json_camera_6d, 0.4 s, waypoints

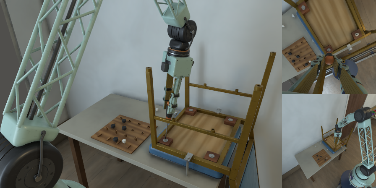R 128 55 1034, -10 91 41, 33 42 -85, 31. Base. Camera 803, -6 -89 -44
{"arm": {"position": [0.128, 0.055, 1.034], "rotation": [0.940, -0.054, 0.337, 0.327, 0.421, -0.846], "gripper": 0.031}, "base": [0.000, 0.000, 0.000]}

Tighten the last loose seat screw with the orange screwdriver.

{"arm": {"position": [0.130, 0.056, 1.031], "rotation": [0.538, -0.306, 0.786, 0.839, 0.282, -0.464], "gripper": 0.000}, "base": [0.000, 0.000, 0.000]}
